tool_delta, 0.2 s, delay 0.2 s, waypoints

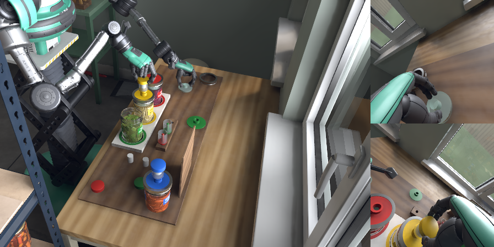R -112 746 1114, 4 100 -1, 97 -4 -25, 38, tips 15 20 124, 24 73 125, 6 73 125, -10 43 56, -22 42 51. L 67 925 1353, 7 100 2, -96 7 -26, 30, tips 15 -25 124, 23 -69 125, 7 -69 125, -10 -40 66, -22 -39 60. Base. Camera 963, 5 65 75, 100 -7 0

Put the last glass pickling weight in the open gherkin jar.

R500500497501500500506t500497500i500503500m500503500r500500500l501499501 L500500499500501501473t500489498i500506500m500507500r500500498l501500498 B500500500
